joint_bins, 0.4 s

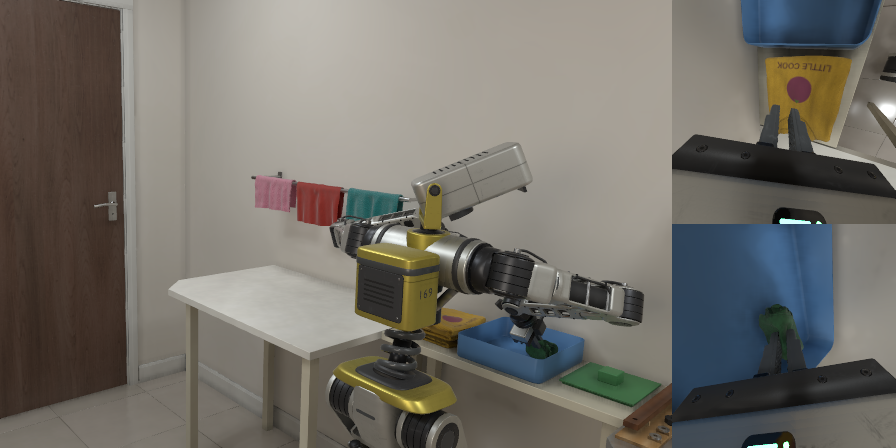R joints 74 32 -101 117 23 -81 6, 474 -78 64, 71 1 -71, 71 1 71, 9. L joints 76 59 -63 130 73 -93 -34, 415 201 212, 42 -7 -91, -89 15 -42, 14. Torso joints 398. Base. Camera -1085 -876 649, 68 72 -16, 73 -68 4

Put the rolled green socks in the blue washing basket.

134 129 134 132 171 126 119 12 128 128 128 128 128 128 128 32 128 128 128 128
